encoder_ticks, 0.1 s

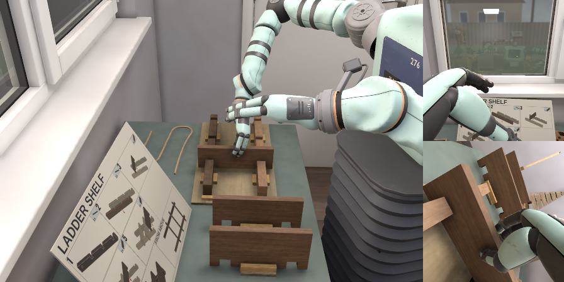R joints 62 79 -91 115 95 -11 -48, 422 -222 68, 35 5 -94, 14 98 10, 11, tips 15 30 102, 20 54 104, 4 53 103. L joints 48 84 -25 122 81 -40 90, 508 193 416, 27 -75 -60, -95 -11 -30, 81, tips 13 10 103, 18 -89 104, 3 -89 105. Torso joints 276. Base. Camera 722 799 764, -19 -83 -53, -98 22 -1
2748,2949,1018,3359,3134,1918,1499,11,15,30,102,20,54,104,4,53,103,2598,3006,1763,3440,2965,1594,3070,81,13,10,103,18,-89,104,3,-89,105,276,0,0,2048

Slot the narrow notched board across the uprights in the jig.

2734,2935,1017,3345,3127,1928,1489,0,17,47,95,19,45,101,4,45,100,2598,3006,1764,3440,2965,1594,3070,81,13,10,103,18,-89,104,3,-89,105,276,0,0,2048
